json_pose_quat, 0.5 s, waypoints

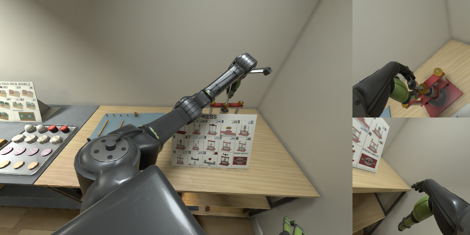R 368 -134 71, 58 0 -81, 81 -2 58, 96, tips 15 -12 123, 21 106 124, 4 106 125, -13 107 122, -28 104 102. L 681 330 290, 0 0 -100, -76 -65 0, 26, tips 15 -25 124, 24 -66 125, 6 -66 125, -10 -40 66, -21 -39 60. Base. Head 51 43. Camera 75 65 647, 46 57 -68, 78 -63 0
{"right": {"position": [0.368, -0.134, 0.071], "rotation": [0.216, 0.679, 0.668, 0.217], "gripper": 0.096, "thumb": [0.015, -0.012, 0.123], "index": [0.021, 0.106, 0.124], "middle": [0.004, 0.106, 0.125], "ring": [-0.013, 0.107, 0.122], "little": [-0.028, 0.104, 0.102]}, "left": {"position": [0.681, 0.330, 0.290], "rotation": [0.000, 0.909, -0.416, 0.000], "gripper": 0.026, "thumb": [0.015, -0.025, 0.124], "index": [0.024, -0.066, 0.125], "middle": [0.006, -0.066, 0.125], "ring": [-0.010, -0.040, 0.066], "little": [-0.021, -0.039, 0.060]}, "base": [0.000, 0.000, 0.000], "head": [0.895, 0.742]}

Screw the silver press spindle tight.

{"right": {"position": [0.368, -0.135, 0.071]}, "left": {"rotation": [-0.004, 0.744, -0.668, -0.004], "gripper": 0.007, "thumb": [0.016, -0.042, 0.120], "index": [0.023, -0.060, 0.123], "middle": [0.006, -0.058, 0.122], "ring": [-0.010, -0.040, 0.064], "little": [-0.020, -0.039, 0.057]}, "head": [0.892, 0.741]}
